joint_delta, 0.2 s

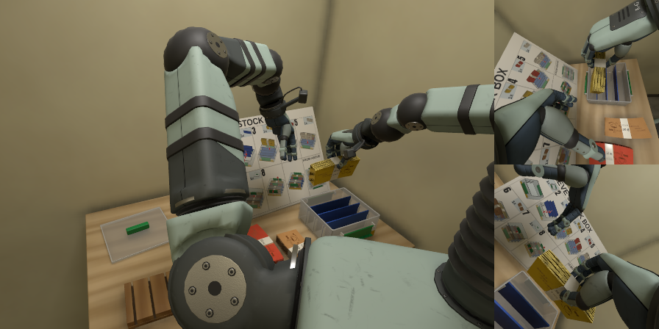R joints 126 3 53 83 27 0 -40, 605 76 211, 23 7 -97, 75 62 22, 23, tips 13 19 104, 18 55 105, 3 55 105, -11 54 102. L joints 138 24 30 77 34 -53 -27, 548 197 232, -48 -23 -85, -88 19 44, 81, tips 12 11 103, 18 -89 104, 3 -90 105, -10 -90 102. Torso joints 644. Base. Camera -138 148 584, 85 19 -49, 24 -97 3

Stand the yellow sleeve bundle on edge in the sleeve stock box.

R425430470314505335460485t500512497i500494498m500498499r501496500 L536596481660454655379500t500499500i500500500m500500500r500500500 B500500500
